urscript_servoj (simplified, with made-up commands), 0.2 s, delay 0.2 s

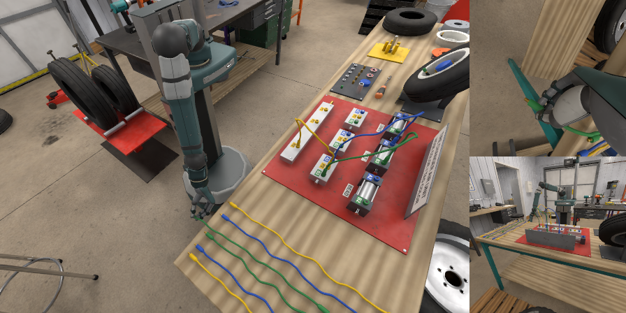R joints 48 65 97 -13 -112, 429 -459 804, 0 -82 -57, 58 46 -67, 5, tips 15 35 125, 23 58 125, 7 52 126. Torso joints 738. Base. Camera 806 -578 1570, -45 44 -78, 77 63 -8
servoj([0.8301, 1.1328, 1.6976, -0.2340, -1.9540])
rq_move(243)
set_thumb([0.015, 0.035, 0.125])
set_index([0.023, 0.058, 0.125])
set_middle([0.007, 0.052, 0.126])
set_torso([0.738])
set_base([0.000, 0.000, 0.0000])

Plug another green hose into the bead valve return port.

servoj([0.8353, 0.8996, 1.8336, -0.1375, -1.9512])
rq_move(255)
set_thumb([0.017, 0.057, 0.117])
set_index([0.022, 0.048, 0.122])
set_middle([0.005, 0.040, 0.120])
set_base([0.000, 0.000, 0.0001])
